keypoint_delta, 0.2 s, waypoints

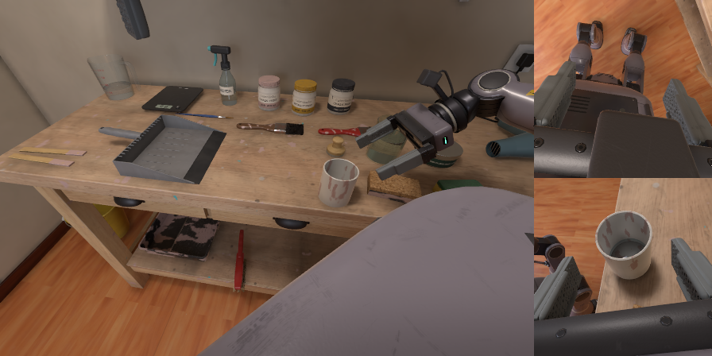R 215 282 372, -81 58 -7, -9 0 100, 94. L -137 26 165, 0 100 0, 81 0 59, 94. Camera 400, 0 68 73, 100 0 0

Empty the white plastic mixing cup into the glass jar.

R478520498 L500500500
